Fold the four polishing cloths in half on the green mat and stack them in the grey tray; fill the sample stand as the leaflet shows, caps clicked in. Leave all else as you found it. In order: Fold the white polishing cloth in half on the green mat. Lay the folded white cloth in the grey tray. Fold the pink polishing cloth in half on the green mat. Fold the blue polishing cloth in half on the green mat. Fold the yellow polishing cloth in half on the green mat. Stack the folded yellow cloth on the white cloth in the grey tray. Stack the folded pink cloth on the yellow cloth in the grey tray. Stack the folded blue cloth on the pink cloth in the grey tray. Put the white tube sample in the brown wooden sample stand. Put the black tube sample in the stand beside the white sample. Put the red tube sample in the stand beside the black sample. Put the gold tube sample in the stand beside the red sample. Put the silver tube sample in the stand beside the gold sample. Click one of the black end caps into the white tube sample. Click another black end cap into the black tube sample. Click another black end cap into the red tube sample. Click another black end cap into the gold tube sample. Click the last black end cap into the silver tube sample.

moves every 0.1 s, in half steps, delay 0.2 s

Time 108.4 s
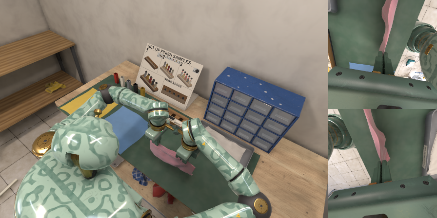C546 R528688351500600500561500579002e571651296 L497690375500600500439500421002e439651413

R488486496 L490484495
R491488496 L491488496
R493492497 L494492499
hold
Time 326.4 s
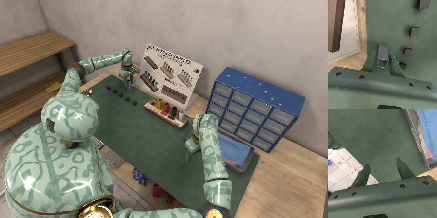C546 R539686355500600500585500553066e537642283 L448710502499600500431499428033e388658462

L500500500500500500481
hold
hold
hold
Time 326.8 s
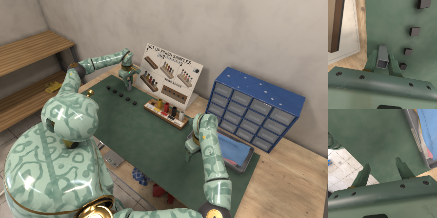C546 R539686355500600500585500553066e537642283 L448710502499600500431499428020e388658462

L499498498
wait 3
L499486498
L501472497
L508454490
L520444479
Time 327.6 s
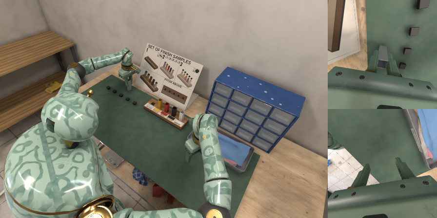C546 R539686355500600500585500553066e537642283 L448708501499600500431499428020e388657462

L535452465
L549466454500496500500
L558480446499494498500
L563488442499494498500
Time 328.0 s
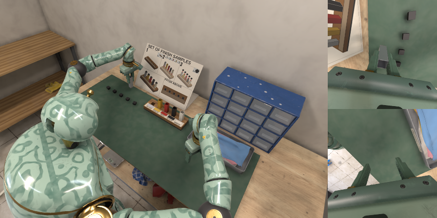C546 R539686355500600500585500553066e537642283 L454698495499600500431500427020e392653462

L564494440500494500500
L564496440500492500500
L562498441499492498500
L561500439499494498500
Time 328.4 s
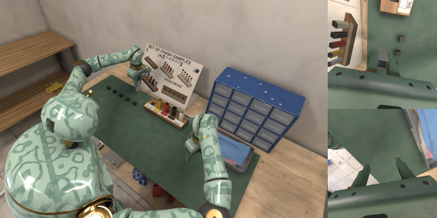C546 R539686355500600500585500553066e537642283 L468697483499600500435500424020e400653462

L561504439499494498500
L561506442499494498500
L556508447499494498500e551500492
L550512455500496500500e546502491
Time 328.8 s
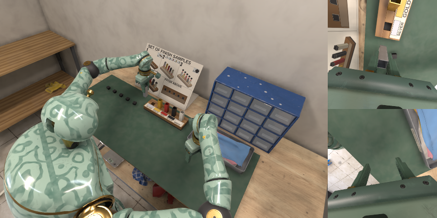C546 R539686355500600500585500553066e537642283 L481697471500600500439500421020e410654461

L537516468e535508492
L525516480e520508495
L511510491
L502502496
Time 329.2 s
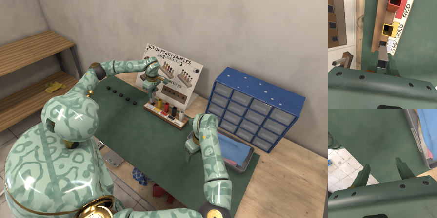C546 R539686355500600500585500553066e537642283 L489701464500600500440500420020e418655459

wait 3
L500500500
L500502500
L500506500
L498506501
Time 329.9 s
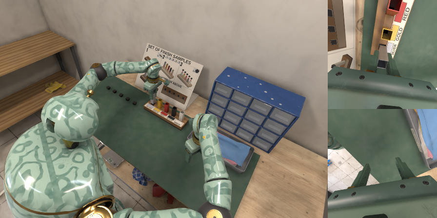C546 R539686355500600500585500553066e537642283 L490701463500600500440500420020e418655459

L497508499
L499508498
L499510498
L500508500
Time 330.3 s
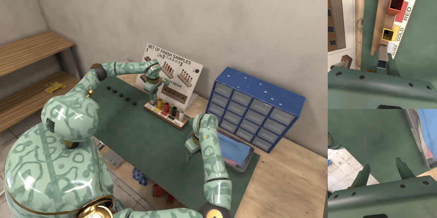C546 R539686355500600500585500553066e537642283 L490703463500600500440500420020e418656459

L500510500
L500510500
L499510498
L497508499
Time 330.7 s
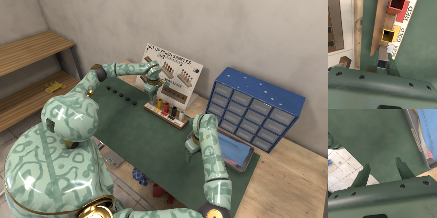C546 R539686355500600500585500553066e537642283 L490705463500600500440500420020e418657459

L497508499
L500510500
L500510500
L499508498
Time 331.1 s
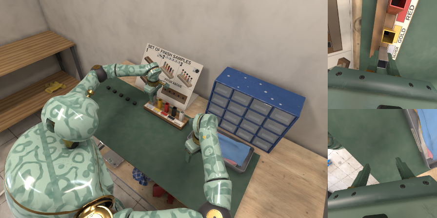C546 R539686355500600500585500553066e537642283 L490707463500600500440500420020e418658459

hold
L500498500
hold
hold
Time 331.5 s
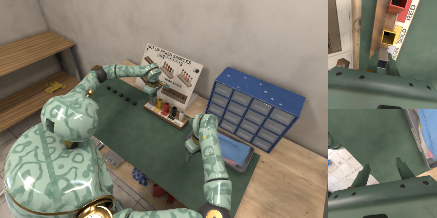C546 R539686355500600500585500553066e537642283 L490708463500600500440501420020e418658459

hold
hold
hold
L497500499500498500514
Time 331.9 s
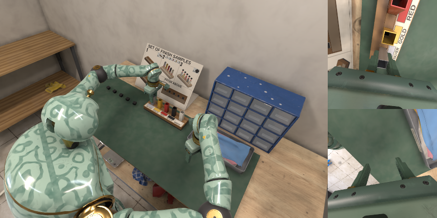C546 R539686355500600500585500553066e537642283 L490708463500600500440500420020e418658459

hold
hold
hold
L497498502
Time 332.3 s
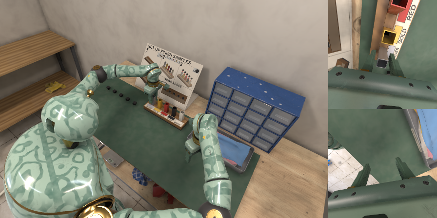C546 R539686355500600500585500553066e537642283 L490708463500600500441500419034e418659459

L490496506
L478494514500500500503
L469494522
L459496525500498500500
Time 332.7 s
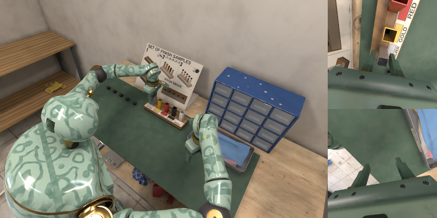C546 R539686355500600500585500553066e537642283 L488708465500600500441500419037e416658460

L451498520500492500500
L445500513500486500500
L439502504500484500500
L439506500500482500500
